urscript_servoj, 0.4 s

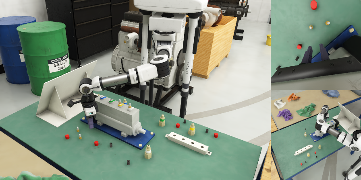R joints -14 94 102 81 84 79 -15, 772 -253 75, -1 0 -100, -77 -63 1, 26. Torso joints 669. Base. Camera 1612 250 809, -83 -26 -48, -30 95 1
servoj([-0.2484, 1.6370, 1.7819, 1.4123, 1.4601, 1.3777, -0.2584])
rq_move(195)
set_torso([0.669])
set_base([0.000, 0.000, 0.0000])

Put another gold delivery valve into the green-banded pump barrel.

servoj([-0.2460, 1.6134, 1.8015, 1.4074, 1.4824, 1.3505, -0.2589])
